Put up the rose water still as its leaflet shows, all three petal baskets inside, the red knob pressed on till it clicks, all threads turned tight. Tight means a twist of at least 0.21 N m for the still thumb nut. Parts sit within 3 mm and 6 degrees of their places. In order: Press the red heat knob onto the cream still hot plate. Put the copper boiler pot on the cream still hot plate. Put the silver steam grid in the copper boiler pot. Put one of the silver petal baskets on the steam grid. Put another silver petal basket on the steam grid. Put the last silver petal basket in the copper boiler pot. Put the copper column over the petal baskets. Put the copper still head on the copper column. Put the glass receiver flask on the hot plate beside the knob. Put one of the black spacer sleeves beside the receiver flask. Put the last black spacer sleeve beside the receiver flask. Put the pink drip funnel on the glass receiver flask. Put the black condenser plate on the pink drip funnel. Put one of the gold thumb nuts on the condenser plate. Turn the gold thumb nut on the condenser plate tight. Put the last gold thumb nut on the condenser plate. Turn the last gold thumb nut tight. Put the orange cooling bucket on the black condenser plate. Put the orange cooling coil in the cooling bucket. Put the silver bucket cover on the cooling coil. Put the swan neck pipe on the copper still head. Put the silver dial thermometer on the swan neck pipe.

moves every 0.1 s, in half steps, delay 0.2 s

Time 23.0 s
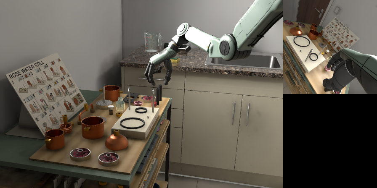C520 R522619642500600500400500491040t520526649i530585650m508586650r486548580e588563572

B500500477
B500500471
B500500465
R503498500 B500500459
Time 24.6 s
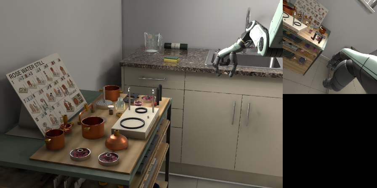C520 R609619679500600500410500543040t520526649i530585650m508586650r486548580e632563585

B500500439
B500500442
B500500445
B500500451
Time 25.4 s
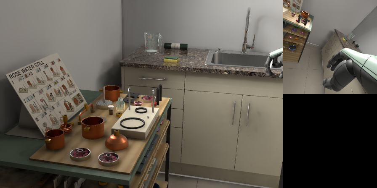C520 R674619676500600500431500573040t520526649i530585650m508586650r486548580e661563580

R498500500 B500500480
B500500487
R496500502500498500500 B500500494
B503500498
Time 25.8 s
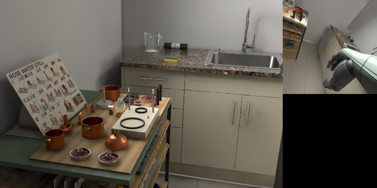C520 R691619671500600500439500579040t520526649i530585650m508586650r486548580e668563577

B510500500
B519500501
B527500501
R501504506 B535500500
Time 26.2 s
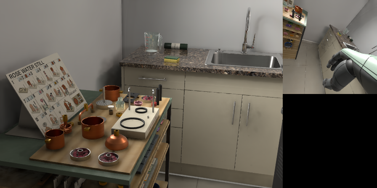C520 R693619672500600500439500580040t520526649i530585650m508586650r486548580e669562579

B543500500
B549500500
B553500500
B557500500
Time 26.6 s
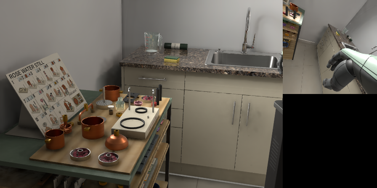C520 R692619687500600500439500579040t520526649i530585650m508586650r486548580e668562594

B559500500
B560500499
B561500499
B559500500
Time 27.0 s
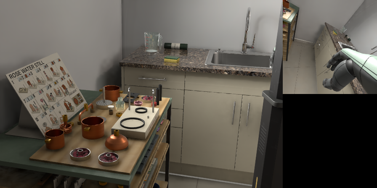C520 R691619712500600500439500579040t520526649i530585650m508586650r486548580e667562619

B555500500
B551500500
B546500500
B539500500
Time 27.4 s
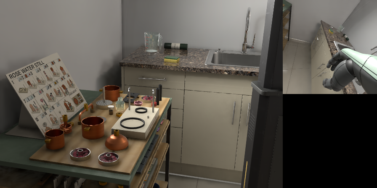C520 R691619738500600500439500580040t520526649i530585650m508586650r486548580e666562644

B532500500
B524500500
B515500500
hold
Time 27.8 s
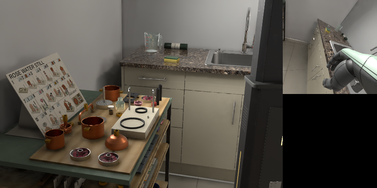C520 R690619754500600500439500580040t520526649i530585650m508586650r486548580e666562662

B501500502
B500500507
B500500513
B500500520
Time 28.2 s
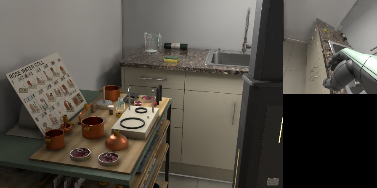C520 R690619760500600500439500579040t520526649i530585650m508586650r486548580e666562666

B500500525
R496500500 B500500530
B500500535
B500500540
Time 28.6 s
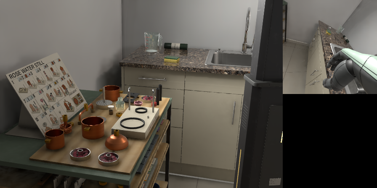C520 R680619763500600500435500576040t520526649i530585650m508586650r486548580e661562668

B500500544
B500500548
R498500502 B500500552
B500500556
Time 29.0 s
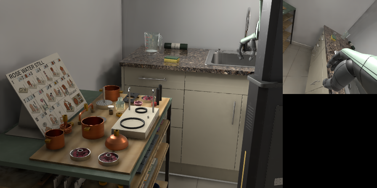C520 R659619767500600500426500568040t520526649i530585650m508586650r486548580e652563671

B500500559
B500500562
B500500564
R498500499 B500500566
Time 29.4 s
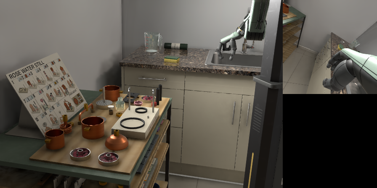C520 R628619770500600500416500554040t520526649i530585650m508586650r486548580e638562674

B500500567
B500500568
B500500569
B500500569
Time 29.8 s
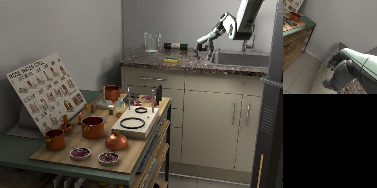C520 R592619766500600500407500536040t520526649i530585650m508586650r486548580e621563674

B500500568
B500500567
B500500566
B500500565
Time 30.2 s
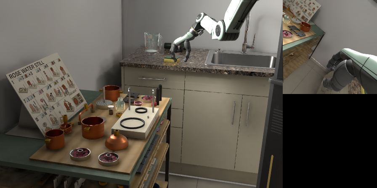C520 R560619756500600500402500518040t520526649i530585650m508586650r486548580e603563670

B500500562
B500500559
B500500556
B500500553
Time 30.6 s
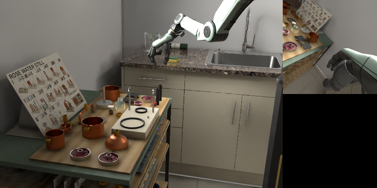C520 R525619736500600500400500496040t520526649i530585650m508586650r486548580e588563663

B500500549
R503500501 B500500544
B500500539
B500500535
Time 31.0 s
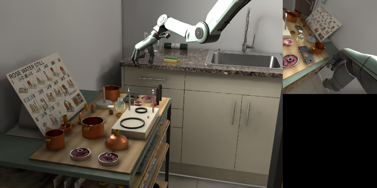C520 R503619716500600500402500479040t520526649i530585650m508586650r486548580e577563655

B500500530
B500500525
R501500502 B500500519
B500500513
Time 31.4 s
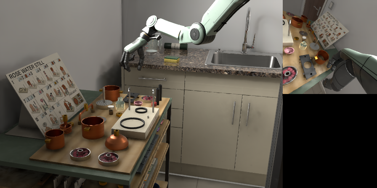C520 R491619703500600500405500470040t520526649i530585650m508586650r486548580e570563649

B500500508
hold
hold
hold
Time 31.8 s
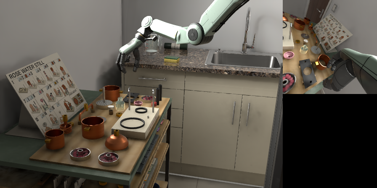C520 R485619696500600500407500464040t520526649i530585650m508586650r486548580e568563646

R507496491
R518494480
R531504464
R544514450
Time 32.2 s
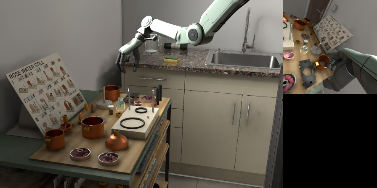C520 R486619695500600500407500464040t520526649i530585650m508586650r486548580e568563645

R554526437
R559534433499498498500
R547532446497486499500
R533524463495472498500
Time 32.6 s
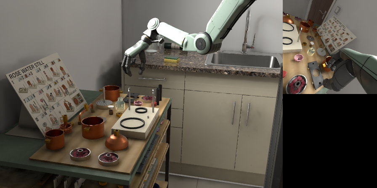C520 R495621685500600500407500464040t520526649i530585650m508586650r486548580e577573635

R522518474495466498500
R519516477495464498500
R519516477496464495500
R521514477496464495500
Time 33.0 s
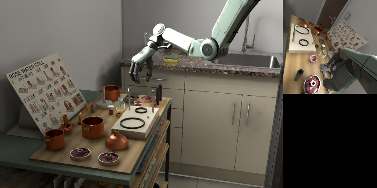C520 R503627675501600498414500449040t520526649i530585650m508586650r486548580e582576630

R520514475496464495500
R519516477496464495500
R519518477496464495500
R519518477496464495500
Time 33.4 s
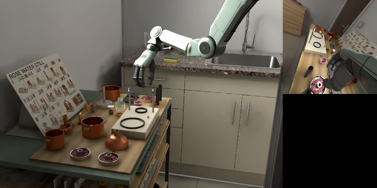C520 R508630669504600496431500427040t520526649i530585650m508586650r486548580e579575633

R519516477496464495500
R518516475499464496500
R518518475499466496500
R517518478498468494500
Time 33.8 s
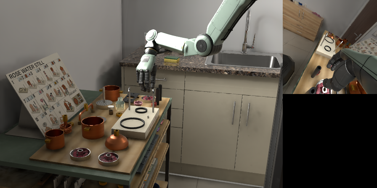C520 R512634664508600495454500411040t520526649i530585650m508586650r486548580e575573634

R514518481498472494500
R513516484500476496500
R512514487501480497500
R510514487499484498500
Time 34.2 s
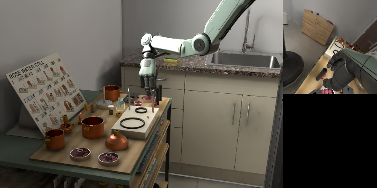C520 R516638660512599497478500403040t520526649i530585650m508586650r486548580e572571633

R508514493499488498500
R503512497499492498500
R501512497
R500510500
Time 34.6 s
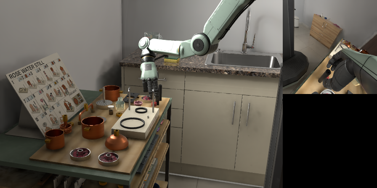C520 R518642657514599499490500400040t520526649i530585650m508586650r486548580e571571632

R500508500
hold
hold
hold
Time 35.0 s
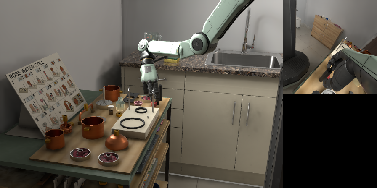C520 R518644657515599498492500400040t520526649i530585650m508586650r486548580e570571633

R496510501
R493518503
R493524503
R496526501
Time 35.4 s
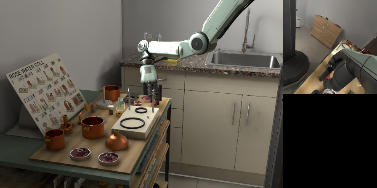C520 R518645657515599498492500400040t520526649i530585650m508586650r486548580e569570633

R500522500
R500514500
hold
hold
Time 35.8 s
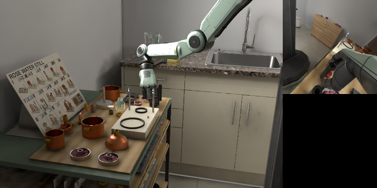C520 R517651658515599498492500400040t520526649i530585650m508586650r486548580e567568635

Rt500504500i500498500m500499501
Rt500507500i500495500m500496501
Rm500496500
R500502500502500499500t500506500i500495500m500495500
Rt500505500i500495500m500494500
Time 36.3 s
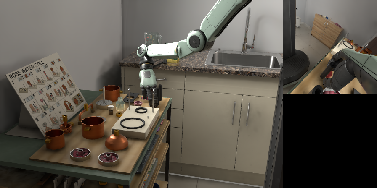C520 R517651657515599498492499400036t520529649i530583650m508585650r486548580e567568635

Rt500505500i500495500m500495500
Rt500499500i500495500m500494500
R501502502i500495500m500494500
Ri500495500
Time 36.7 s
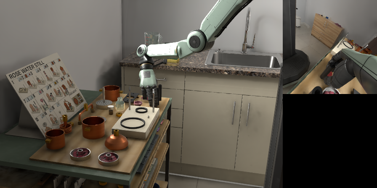C520 R517651657515599499492500400024t519535649i530577650m508580650r486548580e567568635

Ri500494500m500494500
Ri500494500m500494500
Ri500496500m500494500
Rt501504499i500498499m500499499
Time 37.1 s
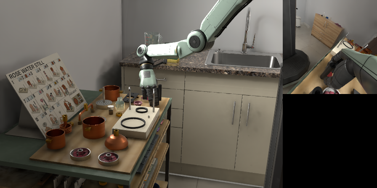C520 R517651657515599499492500400021t519533649i531571650m508574650r486548580e567568635

Rt502515497i499496498m500496498r500500498
Rt503524493i498492496m499493496r500500496
Rt503529491i498488496m499489495
Rt503527491i498488495r500500496
